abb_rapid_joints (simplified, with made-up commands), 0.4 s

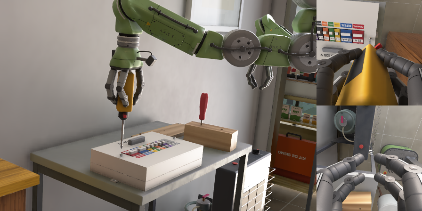R joints 26 -21 82 53 116 152 -100, 439 -371 1050, 0 0 -100, -98 -18 0, 14, tips 19 -15 146, 18 15 147, -18 15 147, -18 -16 147. L joints 33 0 77 35 124 145 3, 481 450 1073, 3 -3 -100, -6 100 -3, 19, tips 19 17 145, 18 -18 145, -18 -18 145, -18 18 145. Torso joints 829. Base. Camera -272 1338 1313, 57 -79 -21, -80 -59 8
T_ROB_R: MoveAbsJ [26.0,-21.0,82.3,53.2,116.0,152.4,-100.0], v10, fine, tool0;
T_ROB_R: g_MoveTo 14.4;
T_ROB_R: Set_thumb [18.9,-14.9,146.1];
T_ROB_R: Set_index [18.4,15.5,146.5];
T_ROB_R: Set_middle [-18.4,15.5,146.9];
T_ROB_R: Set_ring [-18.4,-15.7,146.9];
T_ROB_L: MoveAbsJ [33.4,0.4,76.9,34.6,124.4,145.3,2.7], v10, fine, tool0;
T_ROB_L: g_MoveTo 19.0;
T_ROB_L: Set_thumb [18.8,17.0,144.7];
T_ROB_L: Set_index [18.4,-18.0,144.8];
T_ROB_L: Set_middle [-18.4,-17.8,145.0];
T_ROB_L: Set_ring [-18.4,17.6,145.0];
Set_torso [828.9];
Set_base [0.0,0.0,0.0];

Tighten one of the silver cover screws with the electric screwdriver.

T_ROB_R: g_MoveTo 14.1;
T_ROB_R: Set_thumb [18.9,-14.9,145.9];
T_ROB_R: Set_index [18.4,14.8,146.3];
T_ROB_R: Set_middle [-18.4,15.9,146.6];
T_ROB_R: Set_ring [-18.4,-15.5,146.9];
T_ROB_L: MoveAbsJ [33.7,-0.1,75.9,35.7,125.2,144.3,3.2], v20, fine, tool0;
T_ROB_L: g_MoveTo 3.9;
T_ROB_L: Set_thumb [17.1,-10.2,129.7];
T_ROB_L: Set_index [20.4,23.0,118.8];
T_ROB_L: Set_middle [-16.4,23.3,118.9];
T_ROB_L: Set_ring [-16.4,-23.4,118.0];
Set_base [-0.1,0.0,0.0];
